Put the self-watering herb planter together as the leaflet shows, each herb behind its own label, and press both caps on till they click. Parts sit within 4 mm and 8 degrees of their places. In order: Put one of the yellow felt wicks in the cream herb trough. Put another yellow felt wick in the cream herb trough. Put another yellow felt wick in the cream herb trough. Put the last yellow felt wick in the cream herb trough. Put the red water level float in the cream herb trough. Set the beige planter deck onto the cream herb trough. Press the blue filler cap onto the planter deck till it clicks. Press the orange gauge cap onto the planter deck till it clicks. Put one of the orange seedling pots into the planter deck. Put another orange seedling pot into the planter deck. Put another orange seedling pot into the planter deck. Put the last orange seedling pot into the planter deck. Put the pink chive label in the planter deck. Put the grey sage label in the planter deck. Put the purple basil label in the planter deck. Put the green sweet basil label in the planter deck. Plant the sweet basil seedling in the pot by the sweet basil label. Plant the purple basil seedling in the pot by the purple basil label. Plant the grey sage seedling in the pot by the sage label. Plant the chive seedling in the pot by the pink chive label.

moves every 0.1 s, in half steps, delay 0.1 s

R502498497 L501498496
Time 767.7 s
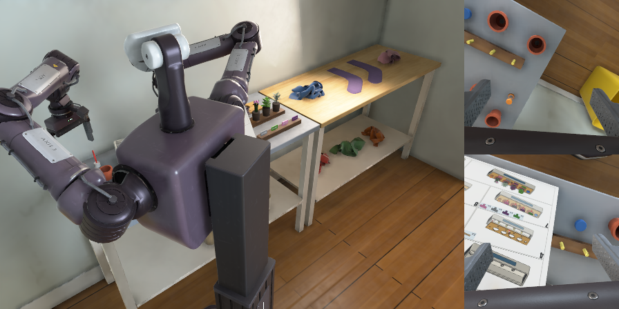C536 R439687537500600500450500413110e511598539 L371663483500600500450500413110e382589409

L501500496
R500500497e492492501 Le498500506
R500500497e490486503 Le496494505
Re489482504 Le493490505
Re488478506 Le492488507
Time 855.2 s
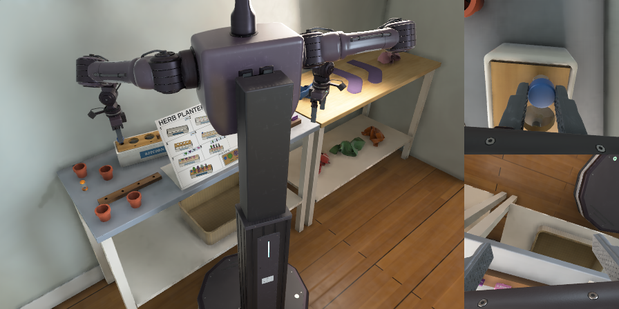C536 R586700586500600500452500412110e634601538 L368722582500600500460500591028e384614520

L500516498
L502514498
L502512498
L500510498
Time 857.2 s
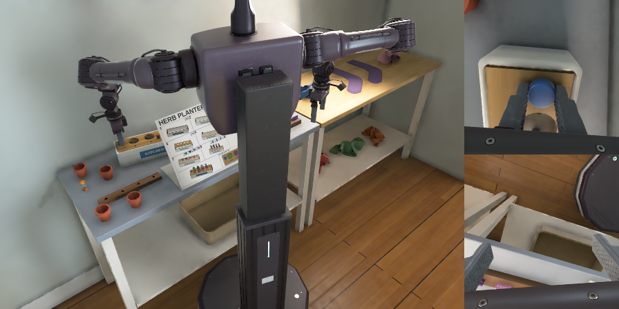C536 R586700586500600500452500412110e634601538 L368726582500600500459500591032e385616521

hold
hold
hold
L500482496500500500494
L497466490
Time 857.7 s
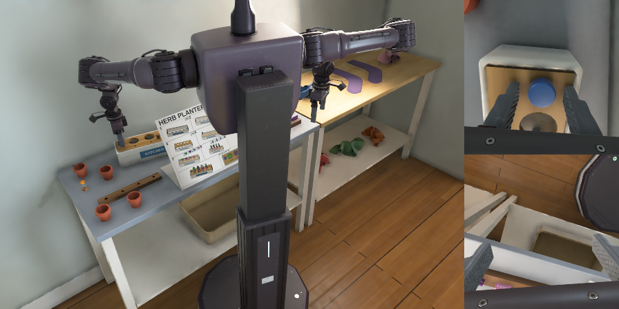C536 R586700586500600500452500412110e634601538 L368726582501600500460500591048e385616521

L486464471
L474476446
L462494429
L456510421
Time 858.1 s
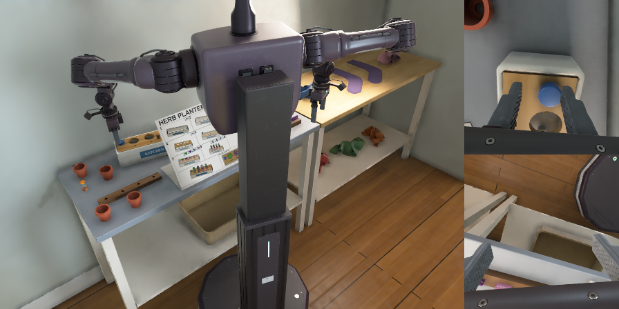C536 R586700586500600500453500412110e634601538 L365719576500600500460500591042e382612514

L454516417
L456518417
L456518419
L456516417
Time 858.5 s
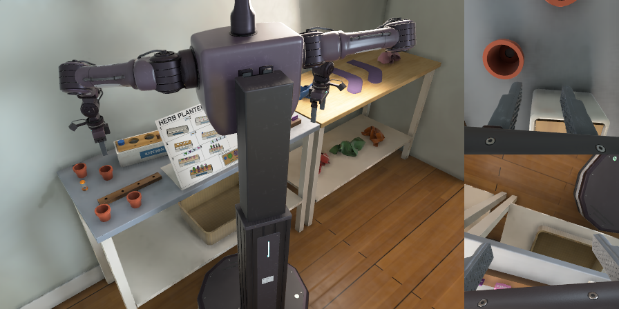C536 R586700586500600500453500412110e634601538 L355722559501600500460500591042e379611501

L456516417
L456516419
L458516425
L463516435500500502500
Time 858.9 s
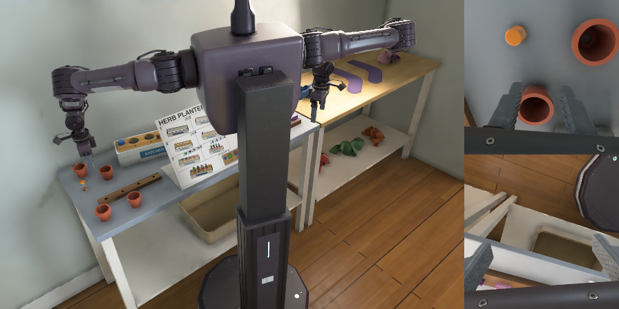C536 R586700586500600500452500412110e634601539 L345726541501600500460500592042e378612492

L474516450
L483514467
L495508482
hold
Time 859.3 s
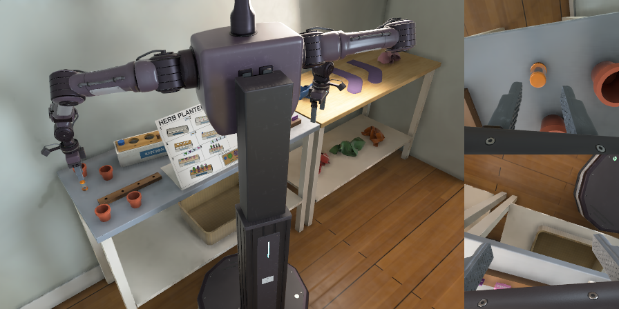C536 R586700586500600500453500412110e634601539 L338730530500600500460500592042e378612488

hold
hold
L500498500
hold
L504508498
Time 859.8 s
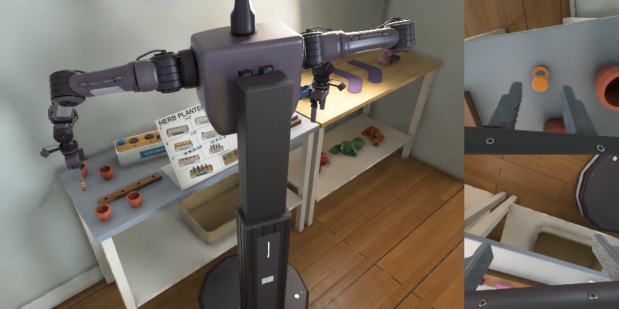C536 R586700586500600500453500412110e634601539 L338731529500600500460500591042e378612488

L506522498
L506530498e502510522
L504530498
L502528498
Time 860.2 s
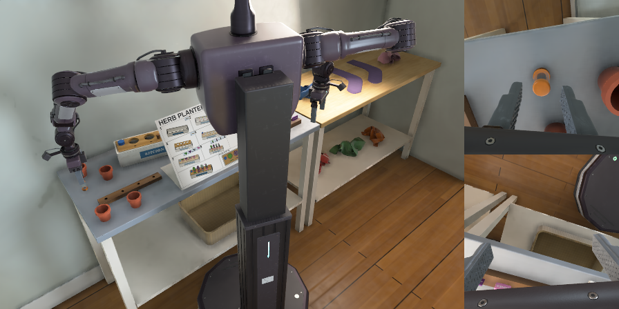C536 R586700586500600500452500412110e634601539 L338735529500600500460500592042e378614490

L504526498
L502522500
L502516500
L502508498
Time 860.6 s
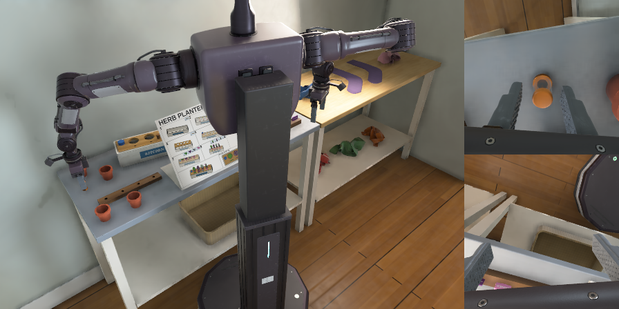C536 R586700586500600500452500412110e634601539 L338741529500600500460500592042e379617494

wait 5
L502498500
hold
hold
L502498500500500500470
hold
L500498498
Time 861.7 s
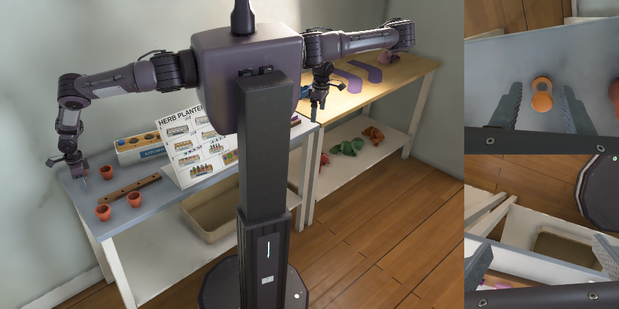C536 R586700586500600500452500412110e634601539 L339742529500600500460500592042e379618495

hold
hold
hold
hold
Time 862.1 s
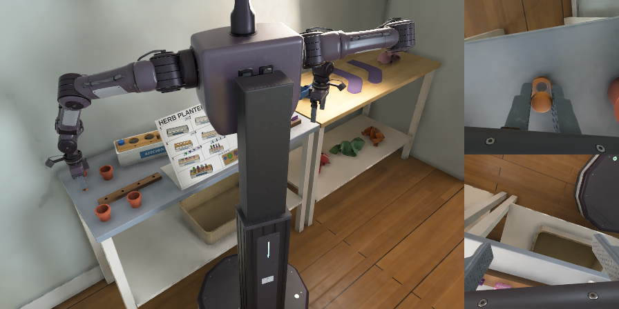C536 R586700586500600500453500412110e634601539 L338742529500600500460500592020e379618495

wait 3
L504478500
L508456505
L528442520
L549436536
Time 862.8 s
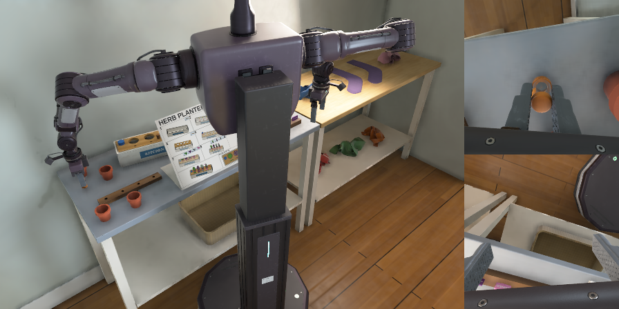C536 R586700586500600500453500412110e634601539 L339738530500600500460500591020e378615492

L571440557
L588450570
L596460577
L598468579e499492538
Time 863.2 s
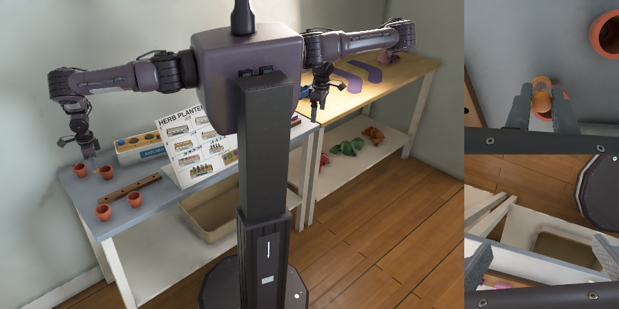C536 R586700586500600500452500412110e634601539 L353725541500600500460500591020e378610487

L598472579
L596472579
L598476579
L598478579
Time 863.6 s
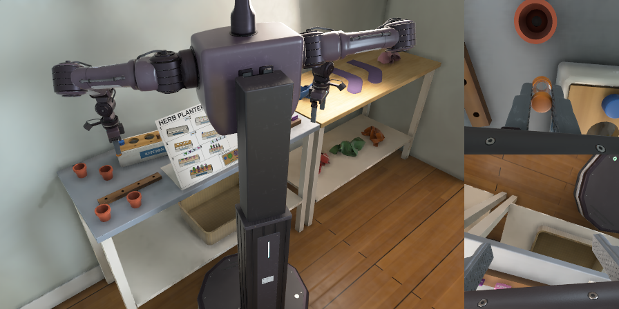C536 R586700586500600500452500412110e634601539 L375719559500600500460500591020e378609497

L598480579e518502585
L600480581e525502590
L600482581e531504588
L598486579e539508589
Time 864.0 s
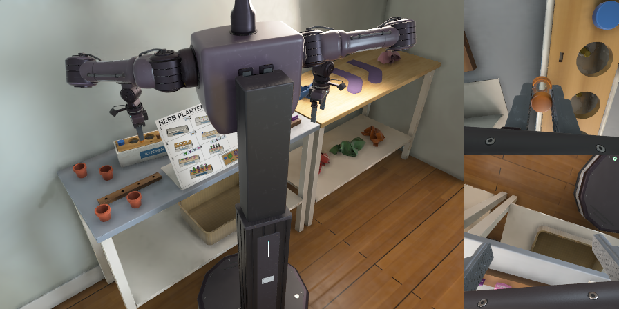C536 R586700586500600500453500412110e633600539 L397714577500600500460500591020e382610514

L598490581e549510591
L598494579e559512592
L598498579e569512589
L596498579e579512586
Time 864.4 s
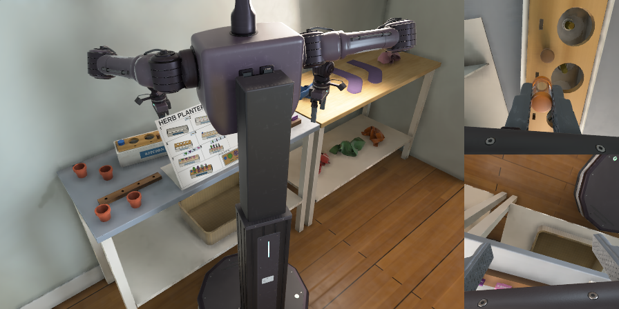C536 R586700586500600500452500412110e634601538 L419713595500600500460500591020e392612534

L585500568e578510574
L573500557502500500500
L551504542
L532508526
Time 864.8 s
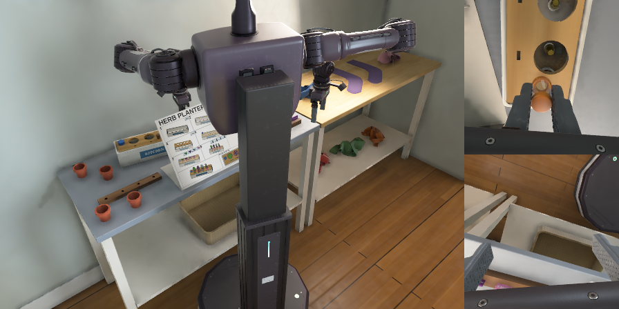C536 R587700586500600500452500412110e634601538 L438713611500600499460500591020e409614550

L515506511
hold
hold
hold
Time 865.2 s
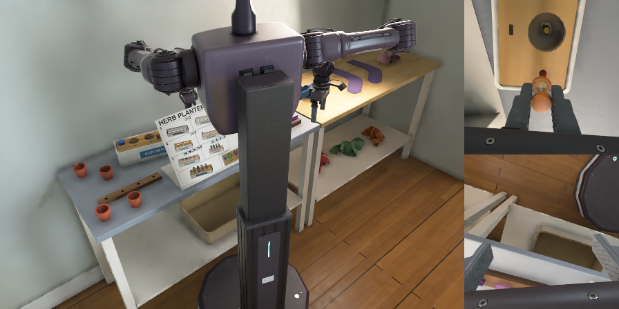C536 R586700586500600500453500412110e634601538 L443714615500600500460500591020e414616553

hold
hold
L498500496
L496500496
hold
